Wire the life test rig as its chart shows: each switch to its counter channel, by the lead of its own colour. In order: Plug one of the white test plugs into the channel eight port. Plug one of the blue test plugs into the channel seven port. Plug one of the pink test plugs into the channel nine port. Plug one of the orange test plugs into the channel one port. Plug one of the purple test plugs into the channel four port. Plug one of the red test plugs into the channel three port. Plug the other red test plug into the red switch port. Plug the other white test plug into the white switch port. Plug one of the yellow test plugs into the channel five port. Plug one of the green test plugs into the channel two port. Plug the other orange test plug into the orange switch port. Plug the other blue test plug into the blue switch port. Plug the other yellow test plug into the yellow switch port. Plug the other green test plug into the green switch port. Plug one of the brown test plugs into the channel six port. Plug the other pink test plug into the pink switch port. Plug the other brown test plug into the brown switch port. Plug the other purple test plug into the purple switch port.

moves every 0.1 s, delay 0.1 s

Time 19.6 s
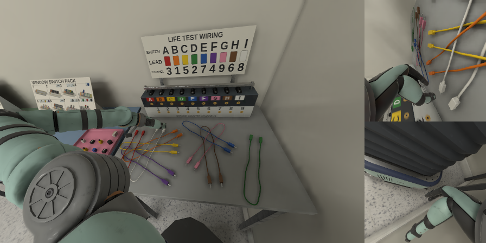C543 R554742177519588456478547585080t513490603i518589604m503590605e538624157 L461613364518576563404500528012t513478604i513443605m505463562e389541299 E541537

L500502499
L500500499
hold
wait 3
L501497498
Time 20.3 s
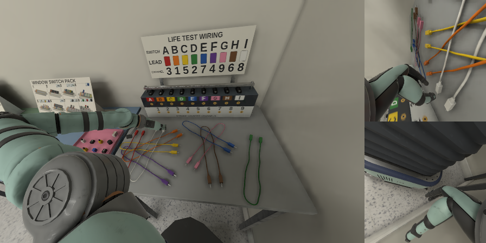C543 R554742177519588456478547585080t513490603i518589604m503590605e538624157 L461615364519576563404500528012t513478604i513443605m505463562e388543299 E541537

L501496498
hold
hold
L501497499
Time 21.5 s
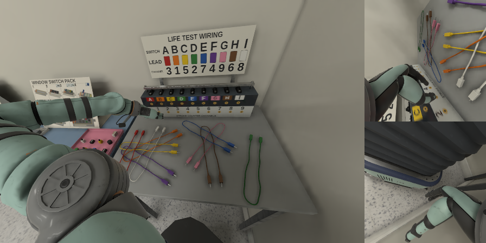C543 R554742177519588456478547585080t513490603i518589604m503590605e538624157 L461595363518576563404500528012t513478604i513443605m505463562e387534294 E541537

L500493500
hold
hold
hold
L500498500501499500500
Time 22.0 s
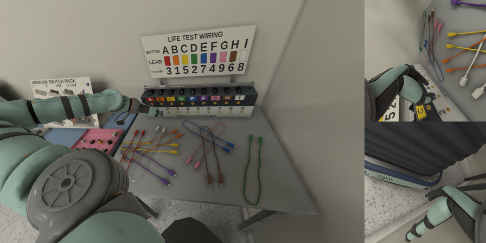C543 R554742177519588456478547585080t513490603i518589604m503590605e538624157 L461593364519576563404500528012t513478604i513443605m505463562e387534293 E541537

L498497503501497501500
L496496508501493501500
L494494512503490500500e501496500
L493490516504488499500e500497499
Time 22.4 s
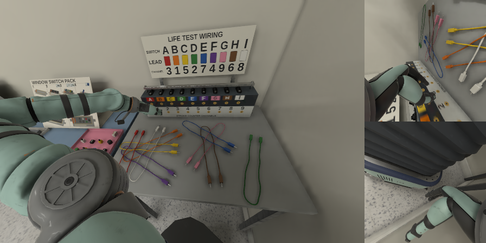C543 R554742177519588456478547585080t513490603i518589604m503590605e538624157 L459592366513575565402499521012t513478604i513443605m505463562e388532293 E541537

L493485519506486497500e502493500
L496481520508486494500e503490501
L500476519509488491500e504489501
L506471516509491487500e505488502
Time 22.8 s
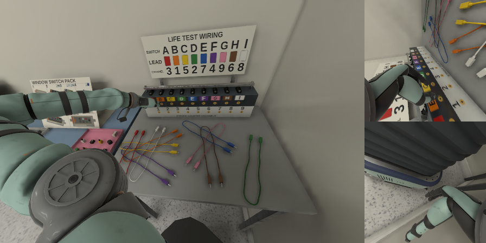C543 R554742177519588456478547585080t513490603i518589604m503590605e538624157 L457586375504568573400505501012t513478604i513443605m505463562e388530293 E541537

L513468511509495484500e506488501
L516471506507501486500e506487504
L515479502505507490500e507488505
L514487498502510495500e507490506
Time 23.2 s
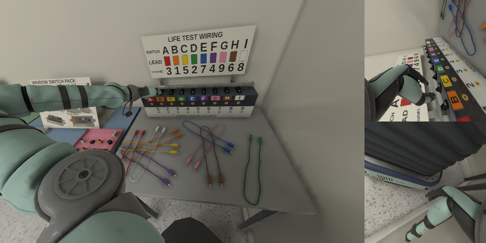C543 R554742177519588456478547585080t513490603i518589604m503590605e538624157 L463573380515558580403525499012t513478604i513443605m505463562e391524294 E541537

L514495494499512498500e507491507
L513501490496514500500e507491508
L511507486493514503500e508493508
L508513483489513506500e508493508
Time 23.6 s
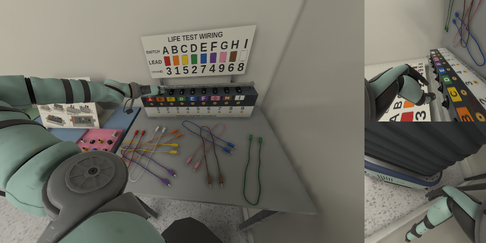C543 R554742177519588456478547585080t513490603i518589604m503590605e538624157 L469573377531560574405528516012t513478604i513443605m505463562e394520297 E541537

L504517482487512509500e507494508
L498519482487511511500e507495508
L494521484487508513500e507496507
L491521486487505514500e506497507
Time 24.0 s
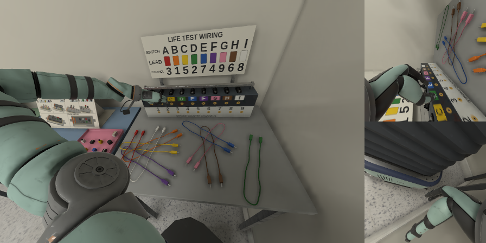C543 R554742177519588456478547585080t513490603i518589604m503590605e538624157 L469582369532577556406519528012t513478604i513443605m505463562e397517300 E541537

L488518489488503514500e505498506
L487514491490501512500e504498505
L489511493493500510500e503499504
L491508495495500508500e503499503
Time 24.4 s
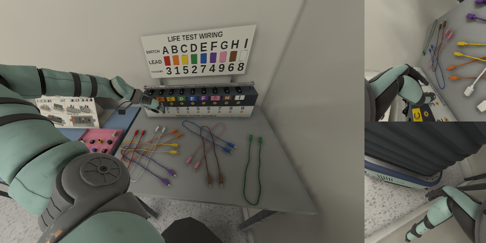C543 R554742177519588456478547585080t513490603i518589604m503590605e538624157 L464590364518589541405506529012t513478604i513443605m505463562e399517303 E541537

L494504497497500506500e502499502
L498500498
hold
hold
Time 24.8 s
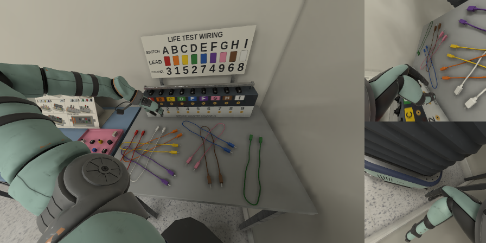C543 R554742177519588456478547585080t513490603i518589604m503590605e538624157 L462593364512592538404500529012t513478604i513443605m505463562e400516304 E541537

L500500499
L500510499
L500521499
L500532499
L500538499499500500500
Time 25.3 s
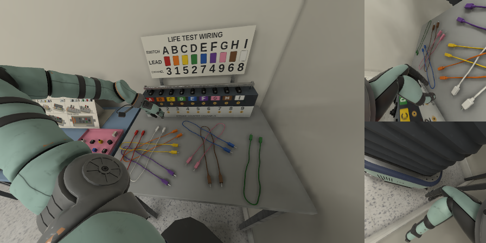C543 R554742177519588456478547585080t513490603i518589604m503590605e538624157 L461598364512592538404500529012t513478604i513443605m505463562e400518306 E541537

L500532499
L500521499
L500511498
L500505498
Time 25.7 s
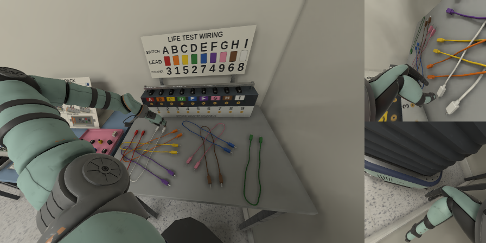C543 R554742177519588456478547585080t513490603i518589604m503590605e538624157 L461612364512592536404501529012t513478604i513443605m505463562e401525312 E541537

hold
hold
hold
L500507500
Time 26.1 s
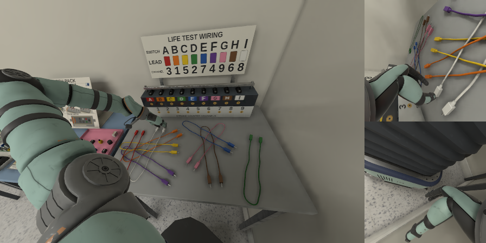C543 R554742177519588456478547585080t513490603i518589604m503590605e538624157 L461614364512592537404500529012t513478604i513443605m505463562e401526313 E541537

L501515502501500501500
L501515502
L500511500
L500506499
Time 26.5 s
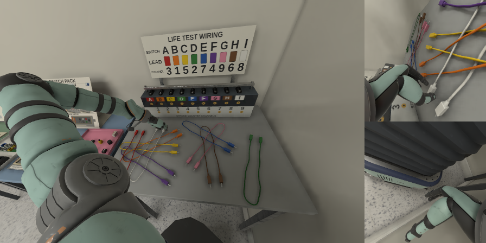C543 R554742177519588456478547585080t513490603i518589604m503590605e538624157 L461620365511592537404500530012t513478604i513443605m505463562e402529316 E541537

L500502499
hold
hold
Lt500497500i500501500
Lt500495500i500503500
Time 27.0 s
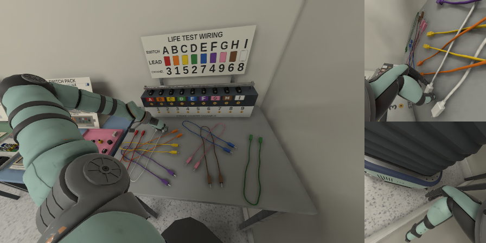C543 R554742177519588456478547585080t513490603i518589604m503590605e538624157 L461622365511592537404499529012t513478604i513443605m505463562e402530317 E541537

hold
Lt500496500i500503500
Lt500496500i500503500
Li500503500
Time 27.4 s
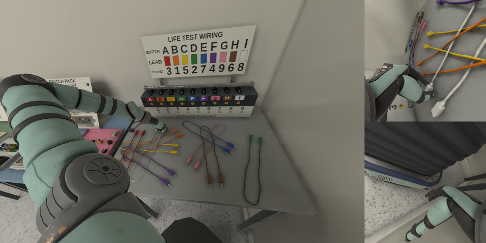C543 R554742177519588456478547585080t513490603i518589604m503590605e538624157 L461622365511592537404499529005t513473604i513446605m505463562e402530317 E541537

Lt500496500i500503500
Lt500496500i500504500
Lt500499499i500501499
Lt500495498i500505498m500500499
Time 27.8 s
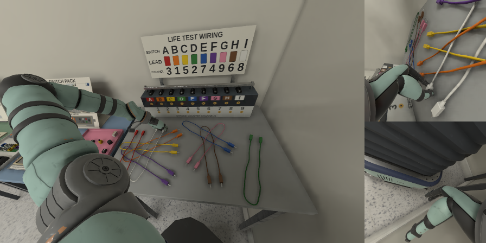C543 R554742177519588456478547585080t513490603i518589604m503590605e538624157 L461622365511592537404499529002t513470605i513448606m505463562e402530317 E541537

Lt501491497i502509497m500500497
hold
Lt501490497m500500497
Li501509497m500500497
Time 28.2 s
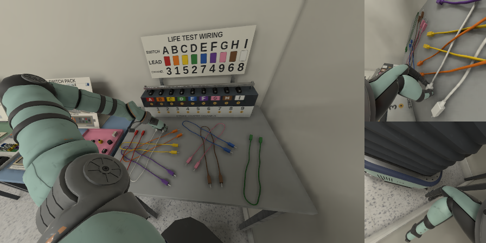C543 R554742177519588456478547585080t513490603i518589604m503590605e538624157 L461622365511592537404499529000t513469604i514449605m505463560e402530317 E541537

hold
Lm500500497
hold
Lt501489496i501511496m500500498
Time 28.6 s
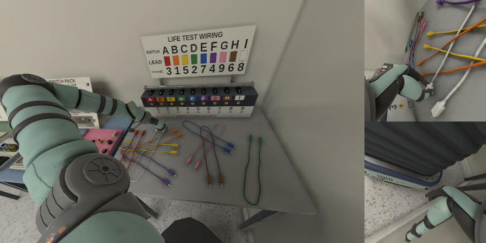C543 R554742177519588456478547585080t513490603i518589604m503590605e538624157 L461622365511592537404499529000t513469604i514449605m505463557e402530317 E541537

L500493499t502484494i503516494m500500498
L501485498t502483493m500500498
L502476498i503517493m500500498
L504467499m500499498
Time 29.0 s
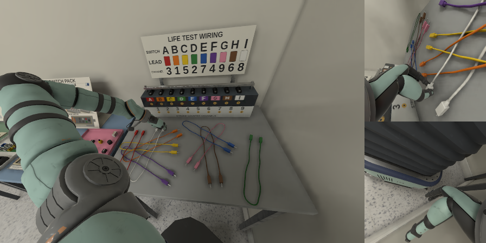C543 R554742177519588456478547585080t513490603i518589604m503590605e538624157 L462618364511592537404499529000t513468604i516450605m505463554e402528315 E541537

L509459499
L516455500500499500500
L523456500501498499500
L530460500501498499500t505484494
